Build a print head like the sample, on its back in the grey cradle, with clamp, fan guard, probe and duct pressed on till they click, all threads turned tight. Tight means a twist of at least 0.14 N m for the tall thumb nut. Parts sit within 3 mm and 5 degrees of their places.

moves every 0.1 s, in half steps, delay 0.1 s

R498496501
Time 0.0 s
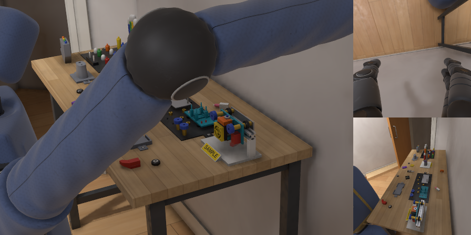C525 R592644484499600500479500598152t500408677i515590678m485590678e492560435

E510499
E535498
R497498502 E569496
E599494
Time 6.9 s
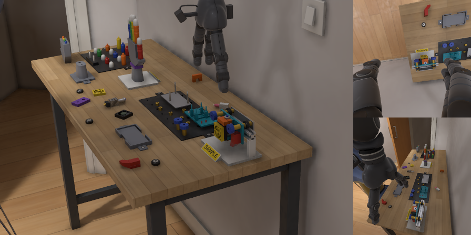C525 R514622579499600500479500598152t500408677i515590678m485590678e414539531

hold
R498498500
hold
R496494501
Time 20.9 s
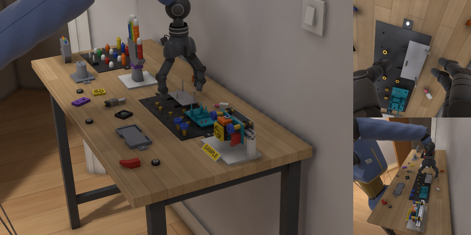C525 R493677685498600499581502559101t500442677i515573679m485558679e450562588

Rt500508500i500495500m500491500
Rt500506499i500496500m500493500
Rt500504499i500496500
Rt500501499i500496499
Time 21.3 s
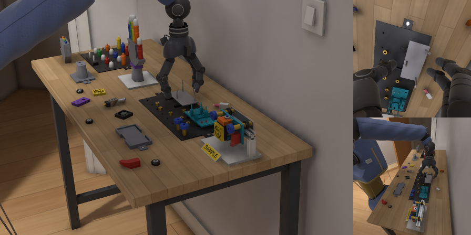C525 R493677685498600499581502559084t500451677i515567679m485548679e450562588

hold
Ri500498499
Ri500499500
hold
R498494500
R496484502
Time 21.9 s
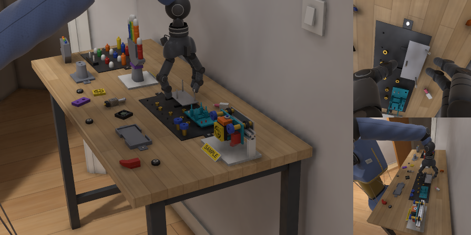C525 R493677685498600499581502559080t500452676i515563678m485547679e450562588

R494472504
R494464506500502500500
R494464508
R496470508
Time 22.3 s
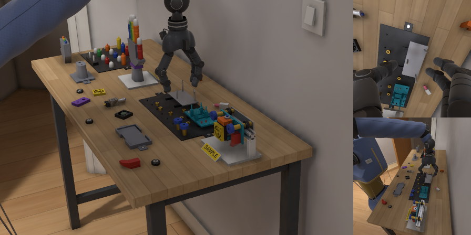C525 R492670686498600499581502558080t500452676i515563678m485547679e448559588

R496476506
R498484502498502500500
R498492502e496496508
R498498502500500500500
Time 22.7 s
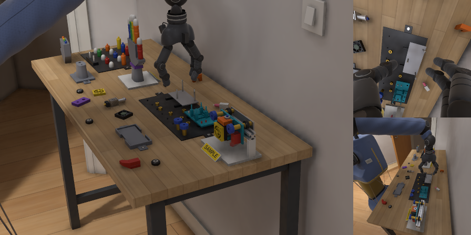C525 R492667686498600499582502557080t500452676i515563678m485547679e447557589

hold
hold
R498512500
R500528500
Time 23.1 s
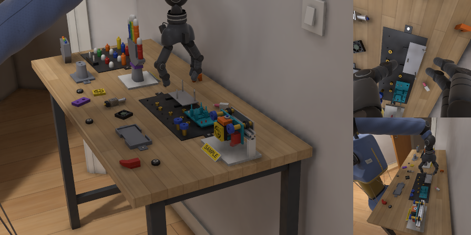C525 R492667686498600499582502558080t500452676i515563678m485547679e447557589

R500542500
R498546502
R498546502e516526503
R498540500
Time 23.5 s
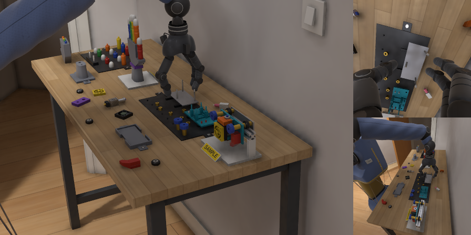C525 R493677686498600499582502558080t500452676i515563678m485547679e450562588

R498528500
R498518500
R498510502
R498506502
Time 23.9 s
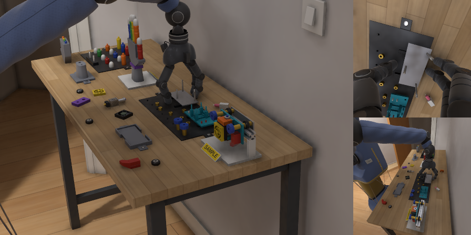C525 R493683686498600499582503558080t500452676i515563678m485547679e452565589

hold
Rm500500499
hold
hold
R496502500
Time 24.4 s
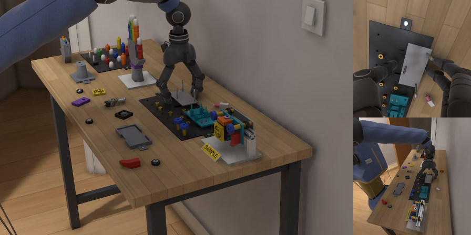C525 R493683686497600498582503558080t500452676i515563678m485546678e452565589

R496498500
R498496502
R498496502
hold
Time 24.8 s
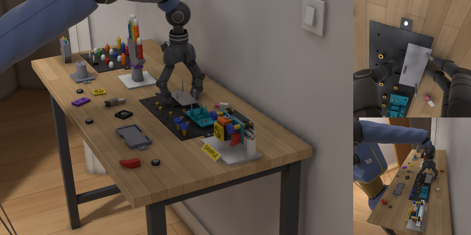C525 R493683686498600499582503558080t500452676i515563678m485546677e452565589

hold
Rt500510500m500493500
hold
Rt500509500m500493500
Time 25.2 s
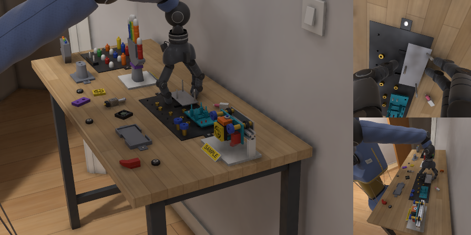C525 R492683686498600499582502558074t500456676i515563678m485543678e452565589

Rt500509500m500494500
Rt500508500m500494500
Rt500508500
Rt500508500m500494500
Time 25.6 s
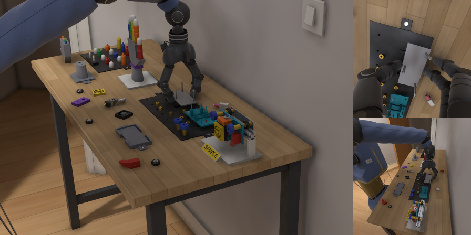C525 R492682686498600499582503558063t500465677i515563678m485539678e452565589

Rt500508500m500494501
Rt500509499
Rt500510498m500491499
Rt500510497m500490498
Rt500510497
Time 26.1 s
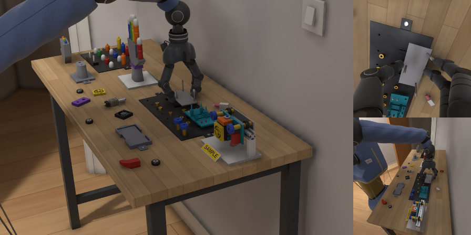C525 R492682686498600499582502558061t500468677i515563678m485540679e452565589

R498500502t500509497
R498496502
R498490500
R498486500
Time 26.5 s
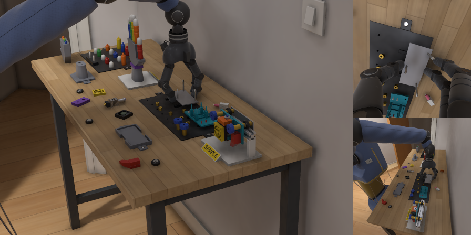C525 R493682686498600499582502558060t500469677i515563678m485541679e452565589

R498486502
R498490502
R498492502
hold
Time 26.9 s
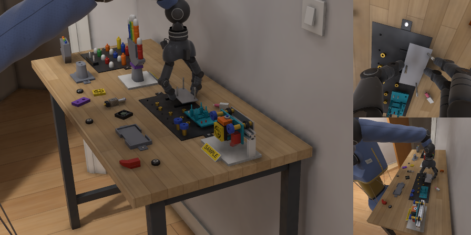C525 R493680686498600499582502558060t500469677i515563678m485541679e452564588

hold
hold
R496484500
R494472498
R491464488e488480489
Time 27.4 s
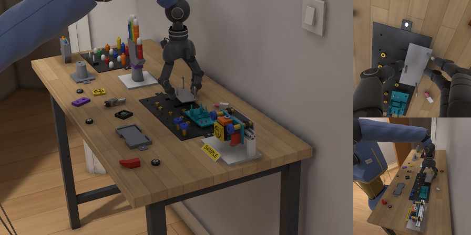C525 R492679686498600499582502558060t500469677i515563678m485541679e451564588

R485462475e487476477
R476470459e490482457
R468484445e493490440
R463492432e491494428
